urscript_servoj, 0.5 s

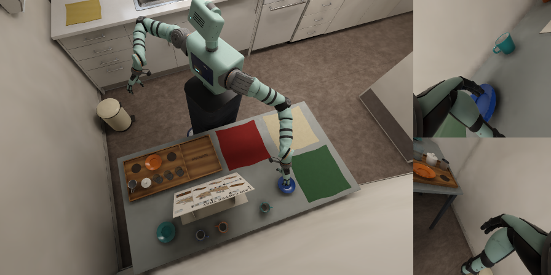R joints 30 84 -34 134 73 -81 87, 397 -293 1061, 0 1 -100, 100 0 0, 72, tips 13 -3 105, 18 81 105, 3 82 106. L joints -44 41 40 89 53 -50 45, 73 730 886, 2 5 -100, -43 -90 -5, 81, tips 13 16 100, 18 -77 106, 4 -80 106. Torso joints 354. Base. Camera 558 609 2066, -25 -31 -92, -75 66 -2
servoj([0.5316, 1.4606, -0.5971, 2.3430, 1.2733, -1.4069, 1.5104]) # right
rq_move(28) # right
set_thumb([0.013, -0.003, 0.105]) # right
set_index([0.018, 0.081, 0.105]) # right
set_middle([0.003, 0.082, 0.106]) # right
servoj([-0.7665, 0.7106, 0.6948, 1.5568, 0.9280, -0.8719, 0.7804]) # left
rq_move(0) # left
set_thumb([0.013, 0.016, 0.100]) # left
set_index([0.018, -0.077, 0.106]) # left
set_middle([0.004, -0.080, 0.106]) # left
set_torso([0.354])
set_base([0.000, 0.000, 0.0000])

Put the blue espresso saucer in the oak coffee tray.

servoj([0.5309, 1.4610, -0.5967, 2.3429, 1.2730, -1.4058, 1.5098]) # right
rq_move(27) # right
servoj([-0.7693, 0.7124, 0.6913, 1.5522, 0.9366, -0.8600, 0.7642]) # left
rq_move(37) # left
set_thumb([0.013, 0.009, 0.104]) # left
set_index([0.018, -0.074, 0.106]) # left
set_middle([0.003, -0.071, 0.106]) # left
set_base([0.000, 0.000, 0.0001])
